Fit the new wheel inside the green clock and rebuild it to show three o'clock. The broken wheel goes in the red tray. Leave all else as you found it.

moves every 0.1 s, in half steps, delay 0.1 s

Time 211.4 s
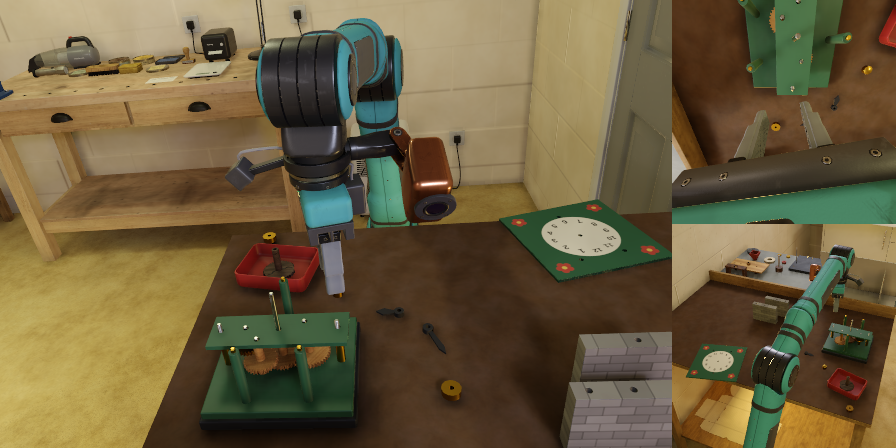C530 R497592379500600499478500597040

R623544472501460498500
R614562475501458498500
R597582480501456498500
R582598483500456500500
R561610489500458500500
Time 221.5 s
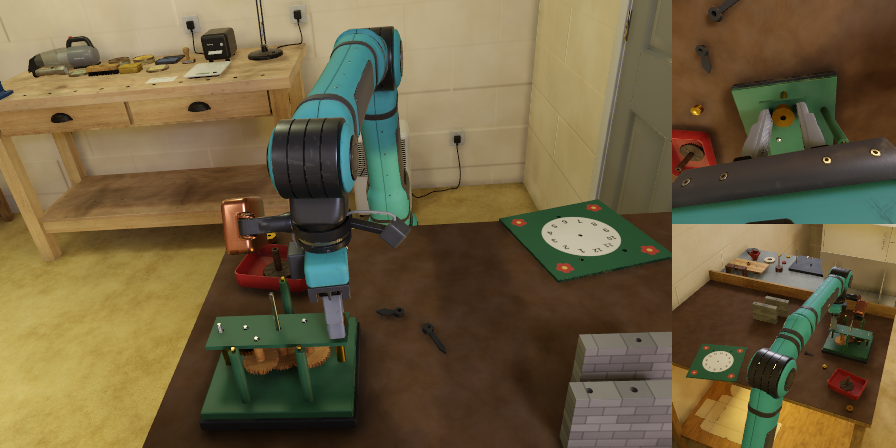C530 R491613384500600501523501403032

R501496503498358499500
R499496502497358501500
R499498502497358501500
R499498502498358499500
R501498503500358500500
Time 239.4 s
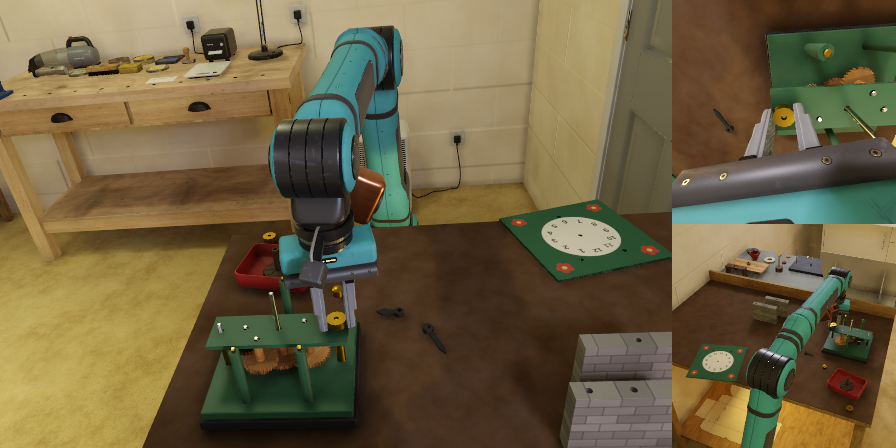C530 R491613384500600500400500490024

hold
R499498502500454500510
R499498502500408500508
R499498502500370500500
R501498503500360500500
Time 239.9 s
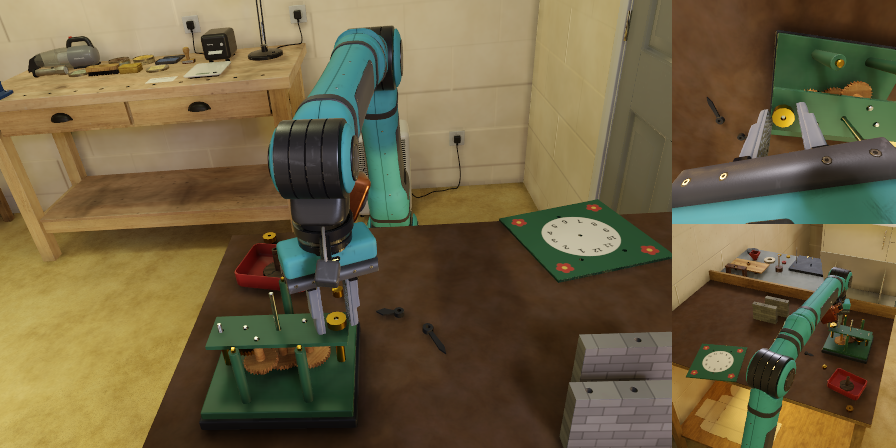C530 R491613384500600500412500453032

R501498503500356500500
R501498503500356500500
R499498502500356500500
R499496502500356500500
R499496502500356500500
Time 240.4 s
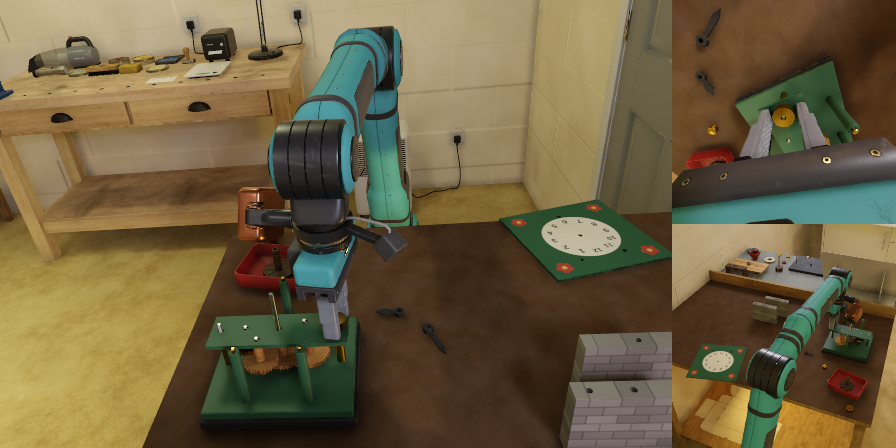C530 R491613384500600501495501400032

R501496503498356499500
R501498503498356499500
R501498503498356499500
R499498502498356499500
R499498502500356500500
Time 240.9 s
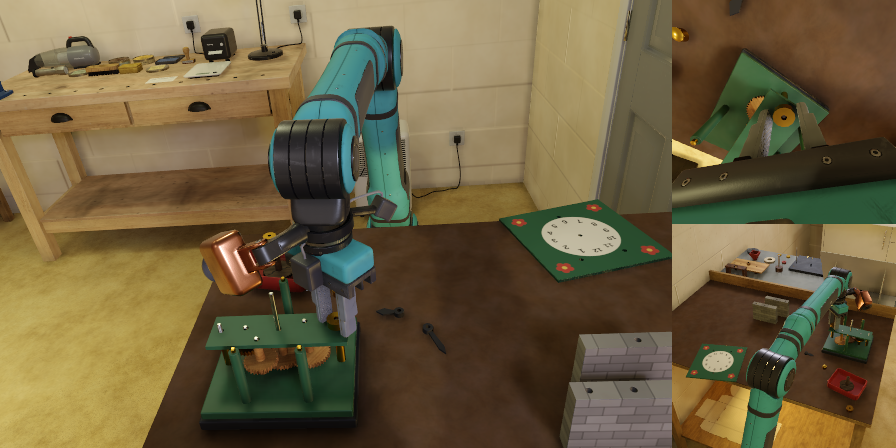C530 R491613384500600501583500444032

R499496502500356500500
R499496502498356499500
R501496503498356499500
R499498502498356499500
R501498503500356500500
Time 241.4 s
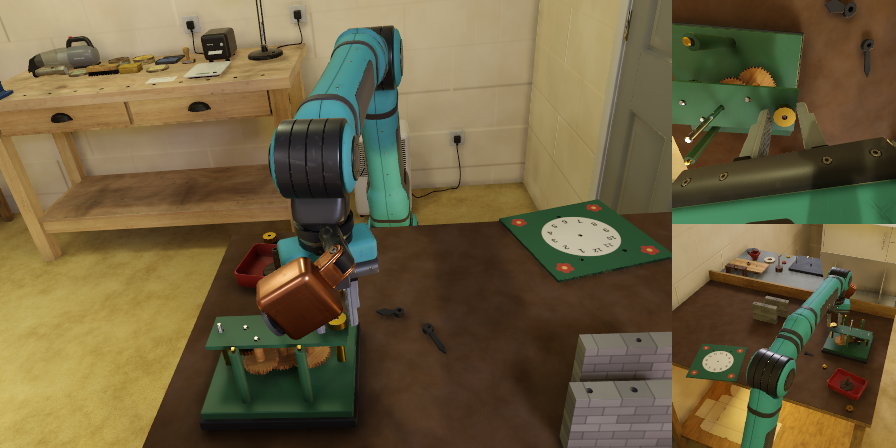C530 R491613384500600500590500543032

R499498502500356500500
R499498502501356498500
R499498502501356498500
R499498502501358498500
R501498503500358500500
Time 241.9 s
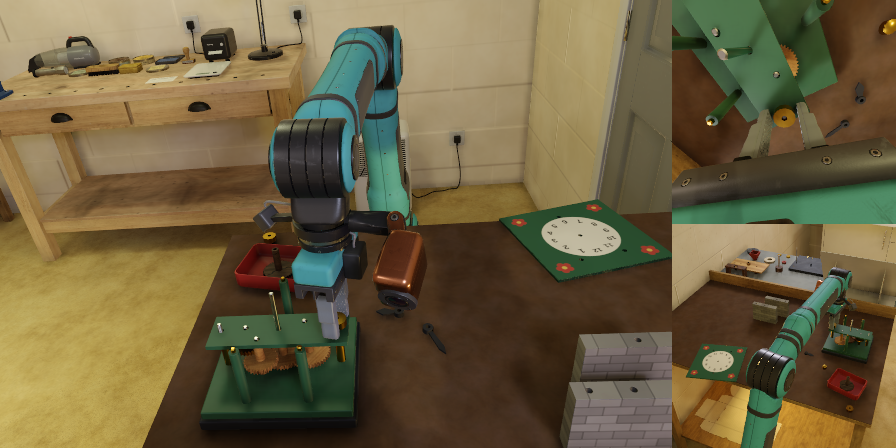C530 R491613384500600500509500600032

R501496503500360500483
R501496503500392500500
hold
R499498502500476500500
R499498502500498500500
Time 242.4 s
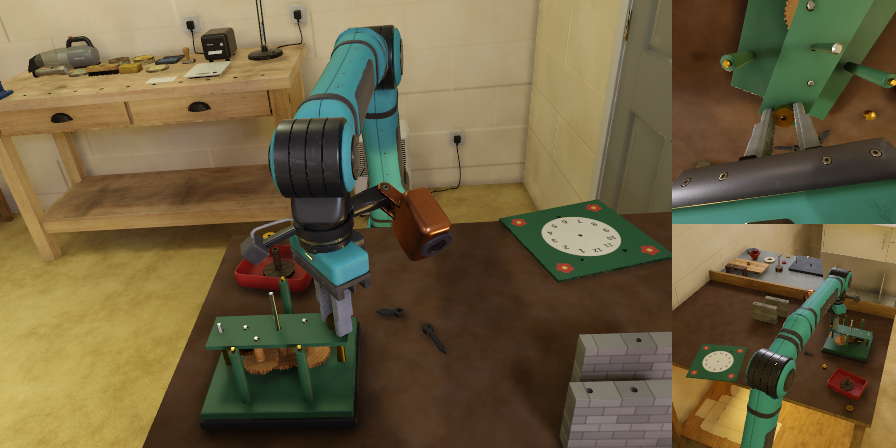C530 R491613384500600499445500584024

R499498502500536500500
R499498502500582500500
R499498502500620500500
R499498502500636500500
R499498502500642500500
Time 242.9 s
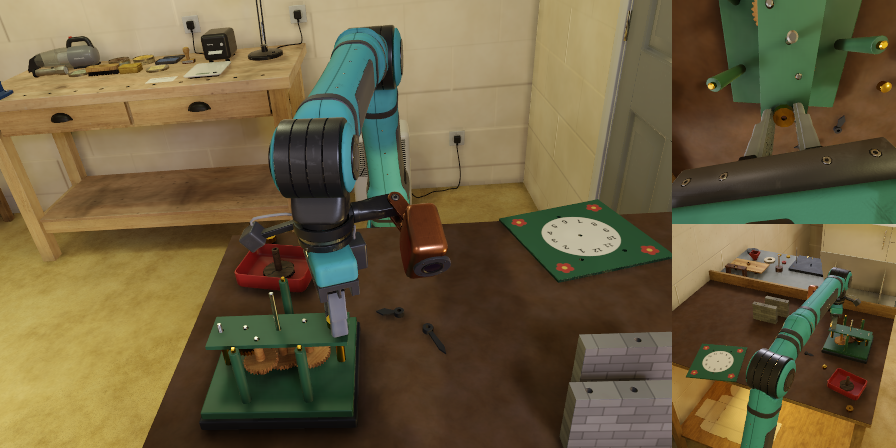C530 R491613384500600500497500600024

R499498502500642500500
R499498502500644500500
R499498502500644500500
R499498502500644500500
R499498502500644500500
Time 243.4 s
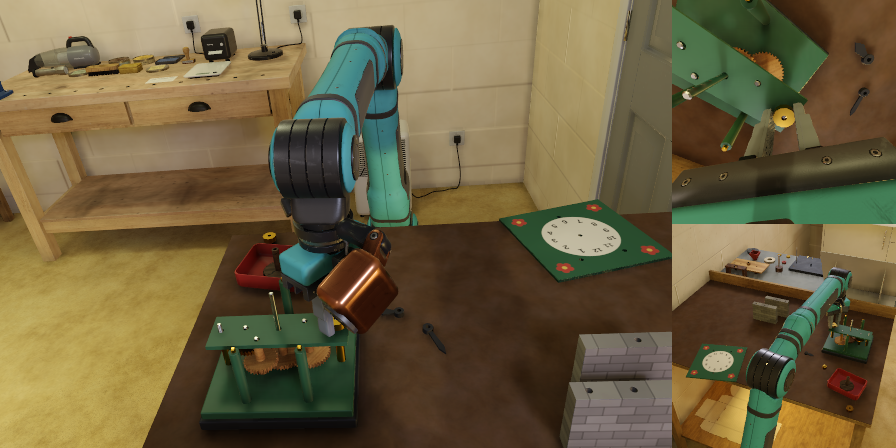C530 R491613384500600500584500554024

R499498502500644500500
R499498502500644500500
R499498502500642500500
R499498502500642500500
R499498502500644500500
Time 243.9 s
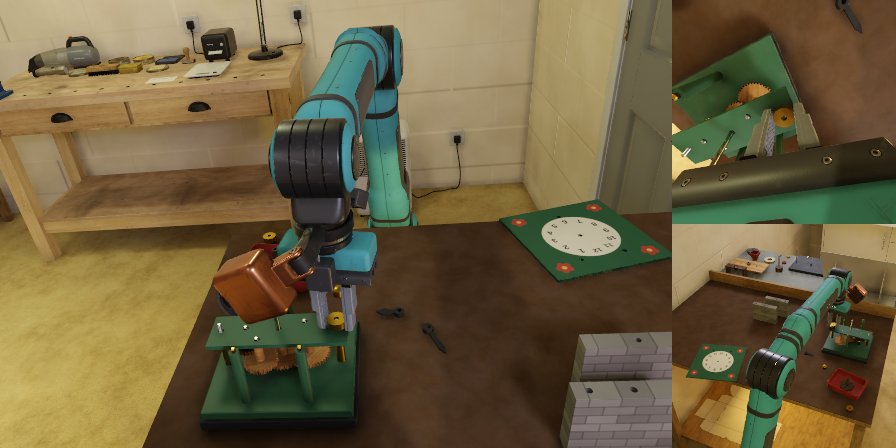C530 R491613384500600500590500456024

R499498502500644500500
R499498502500642500500
R499498502500630500500
R497498501500618500500
R497498501500606500500
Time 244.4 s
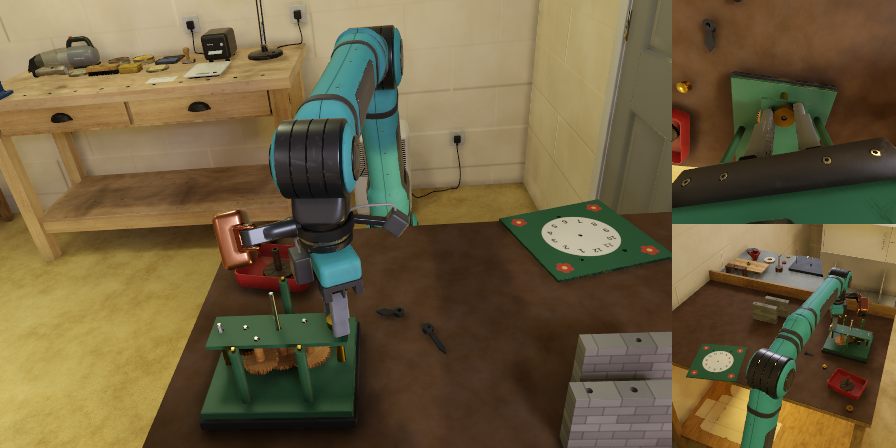C530 R491613384500600500514500401024

R497498501500602500500
R499498502500602500500
R499498502500602500500
R499498502500602500500
R499498502500600500500
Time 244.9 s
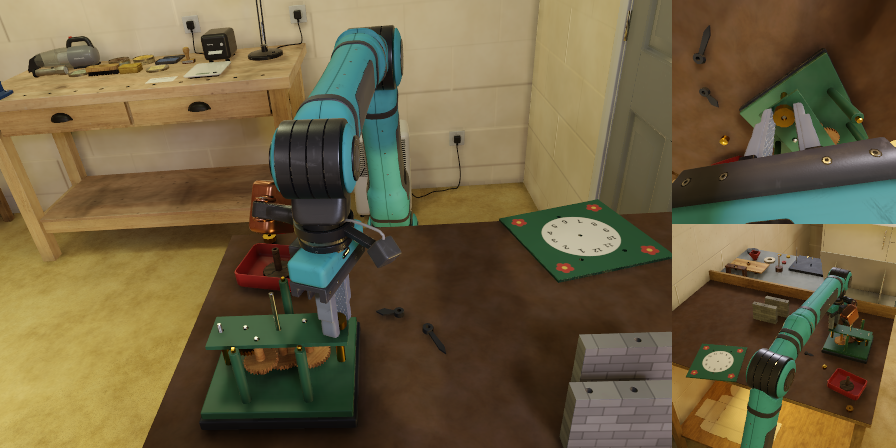C530 R491613384500600500444500417024

R499498502500600500500
R499498502500600500500
R499498502500602500500
R499498502500598500500
R499498502500478500500
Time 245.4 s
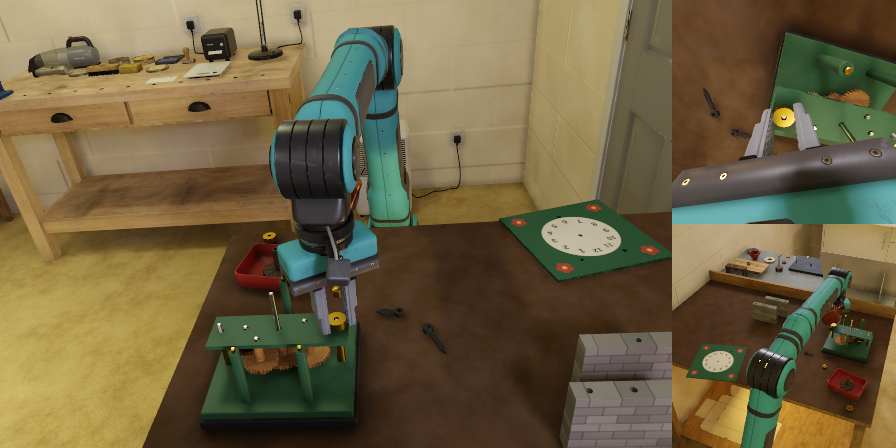C530 R491613384500600500402500479025

hold
hold
hold
hold
R499498502500496500511
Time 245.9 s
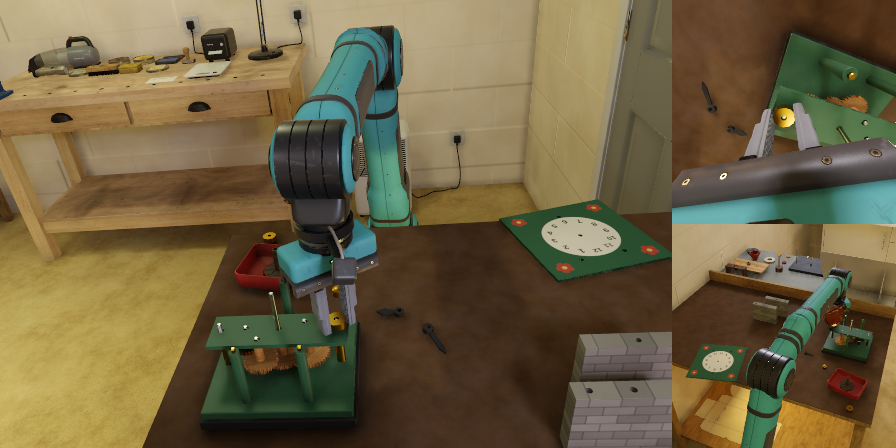C530 R491613384500600500412500452024

hold
hold
R501496503
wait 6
R501498503
hold
hold
R499470504500490500505
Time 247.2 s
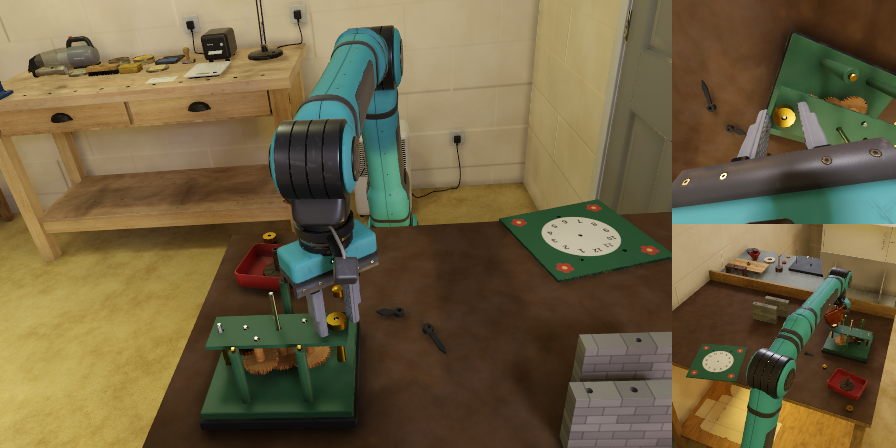C530 R491613384500600500413500451035

R496444511500480500500
R486432535500464500500
R476444566498450499500
R463464599498438499500
R453480621498432499500
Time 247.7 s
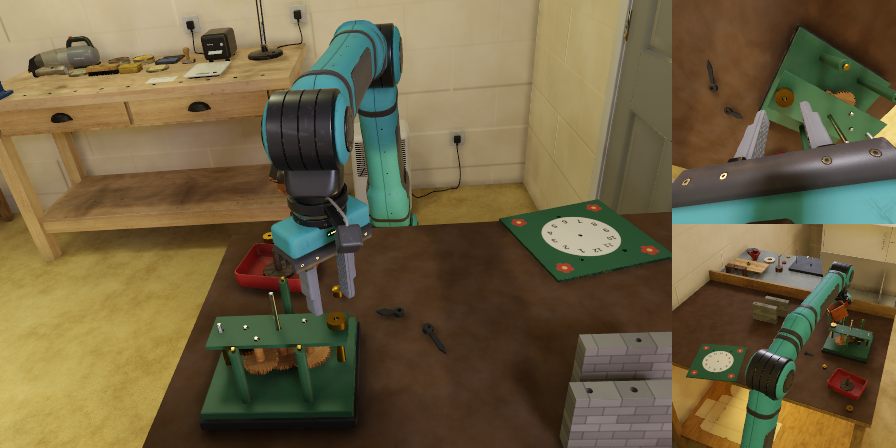C530 R489604390500600500425500434040

R449492635500430500500
R448498637499430502500
R447498638499430502500
R447496638499430502500
R447496638502430501500
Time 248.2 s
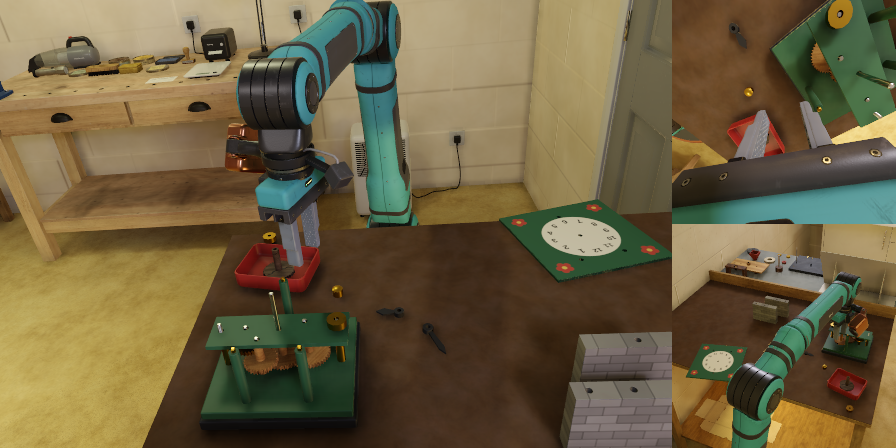C530 R478603417501600499466499406040

R447498638502430501500
R447498638502430501500
R447498638499430502500
R448502637499428502500
R449510635499424502500
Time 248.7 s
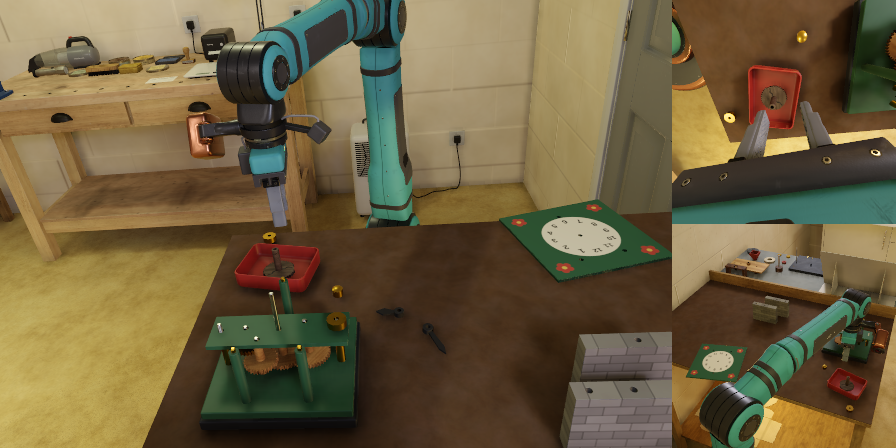C530 R467603446501600500516500401040

R450528629499418502500
R455552622500412500500
R464582602500408500500
R472604577502410501500
R483608549501422503500
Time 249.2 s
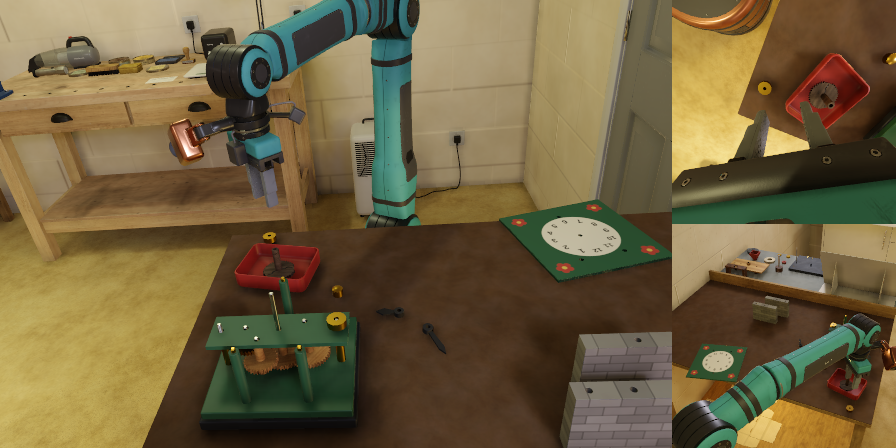C530 R458613470501600500569499428040

R490598528499438502500
R497564514499460502500
R500532506
hold
hold
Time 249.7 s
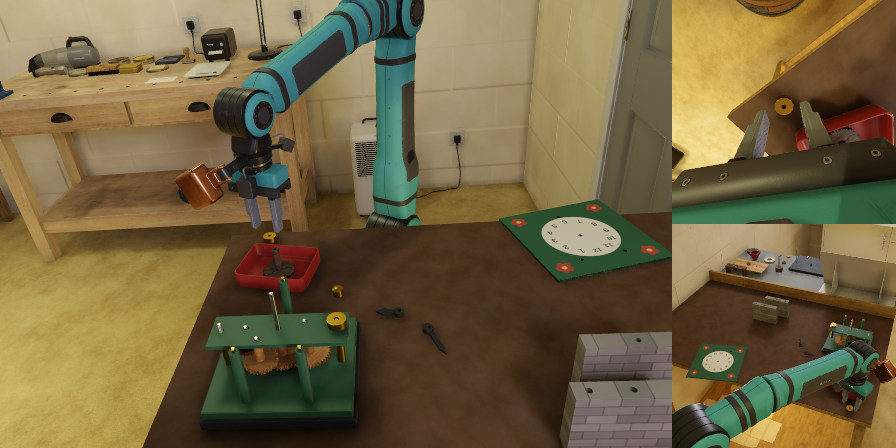C530 R456629475500600500590500457040

hold
R501514503
R501530503
R501540503
R501534503
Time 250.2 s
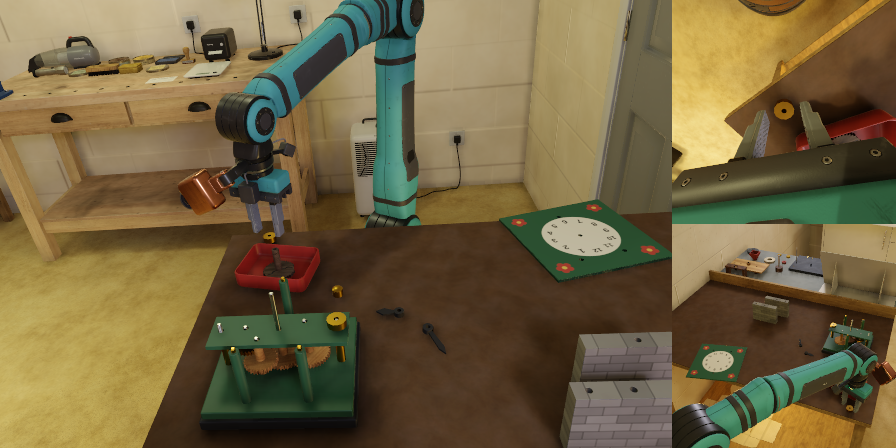C530 R456633475500600500590500456040

R501522503
hold
hold
R502498501500500500460
hold
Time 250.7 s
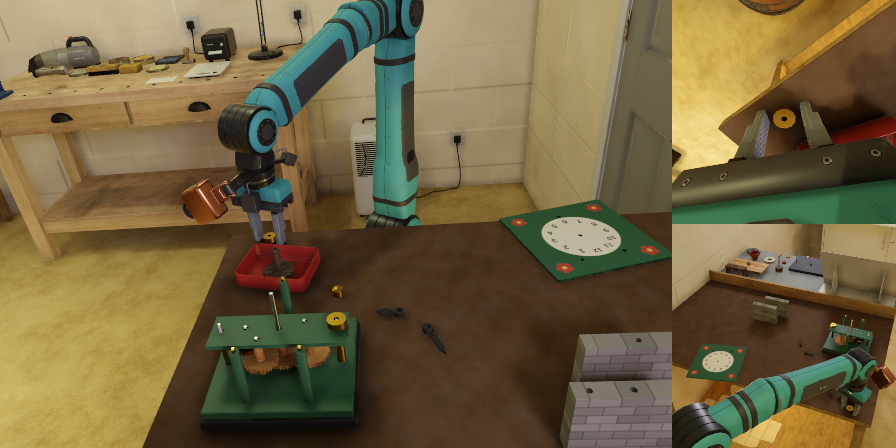C530 R456636475500600500590500456032

hold
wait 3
R500466500500482500500
R501432498500460500500
R500394487498430499500
R500376475498406499500
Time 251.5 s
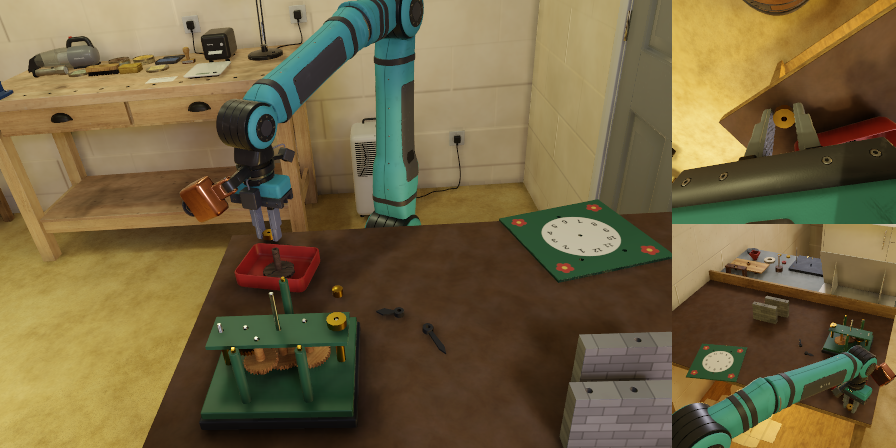C530 R456630475500600501595500468024

R499374453500390500500
R499386434500382500500
R498406411501380498500
R496426393501380498500
R495448376501384498500
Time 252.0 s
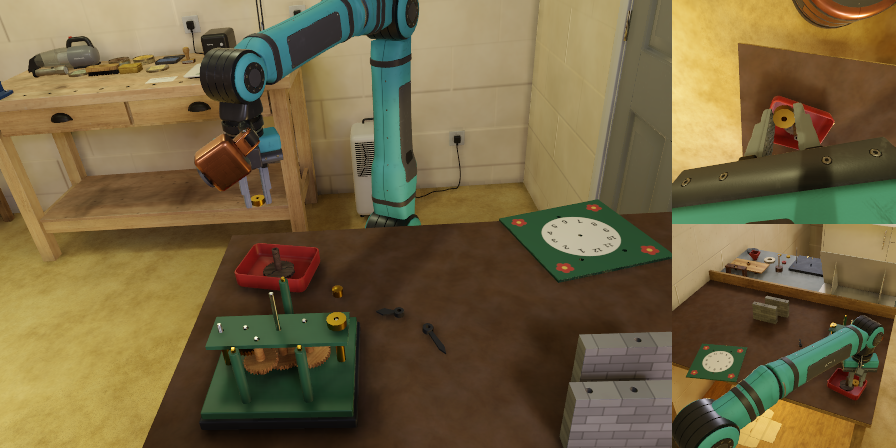C530 R455607462500600500589500545024

R495466363500388500500
R495482357500394500500
R496492353500398500500
R496498353500400500500
R496498353498402499500
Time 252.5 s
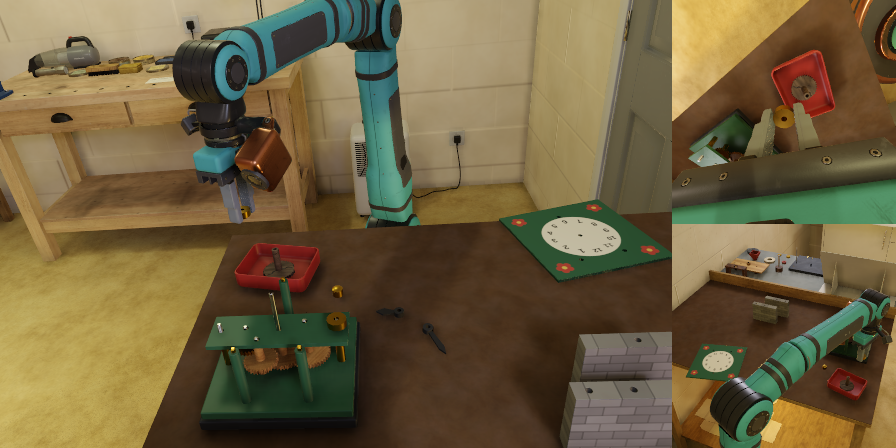C530 R454601434499600501531499595024

R496498355498402499500
R496498355498402499500
R496500355500402500500
R497502358500402500500
R498518375500404500500
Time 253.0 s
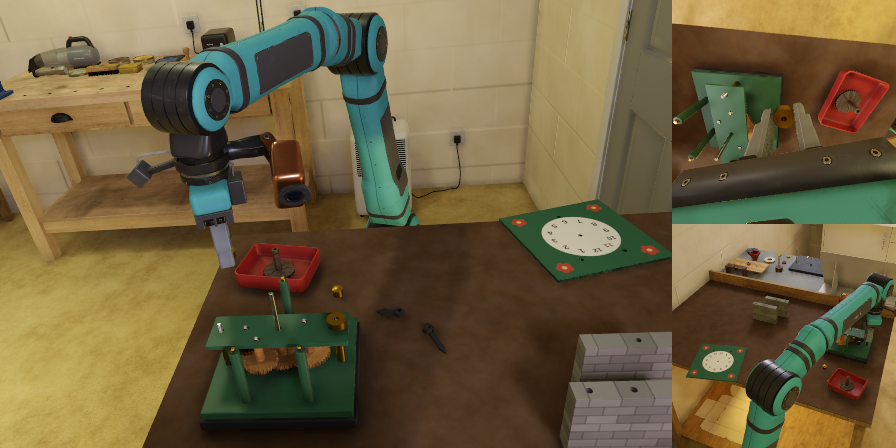C530 R453601403500600500462500592024

R498534398500408500500
R500544437500428500500
R500542468500454500500
R501528492500478500500
hold
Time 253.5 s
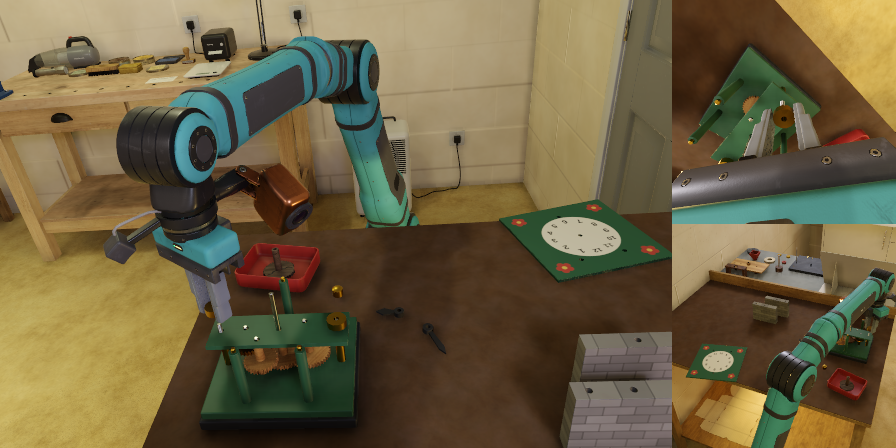C530 R452608387500600500420500560024

hold
hold
hold
hold
R504502501498498499500
R504506501
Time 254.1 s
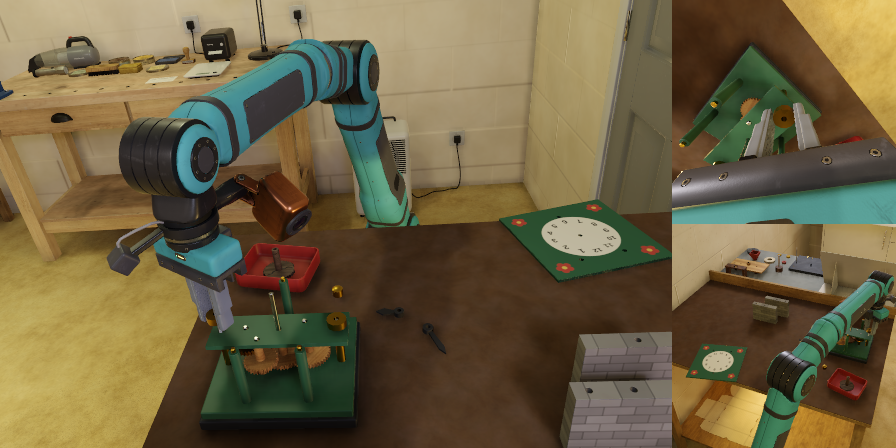C530 R452610386500600500419500559024

R503508503
R501508503
R501508503
R502510501
hold
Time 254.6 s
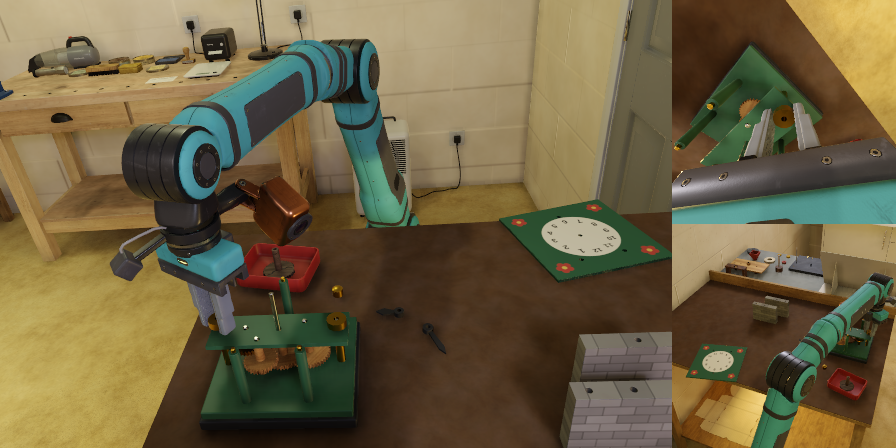C530 R452612386500600500419500558024

hold
hold
R501500503500546500500
R501500503500590500500
R501500503500626500500
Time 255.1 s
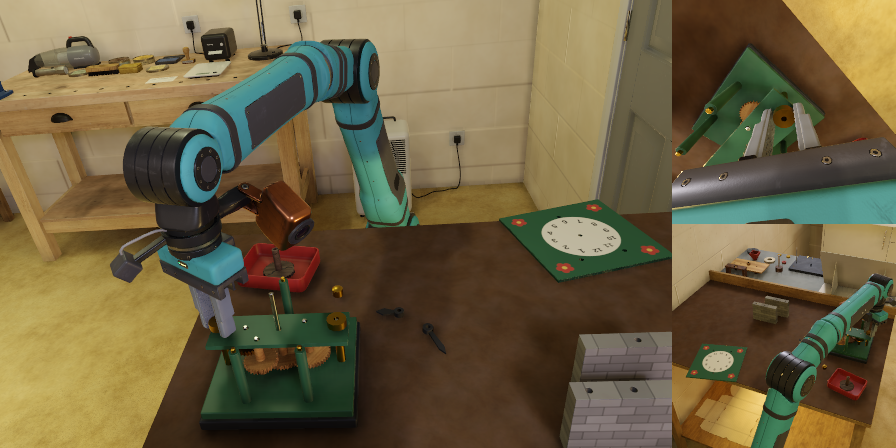C530 R452613386500600500431500573024

R501500503500638500500
R501500503500640500500
R501500503500642500500
R501500503500642500500
R501500503500642500500
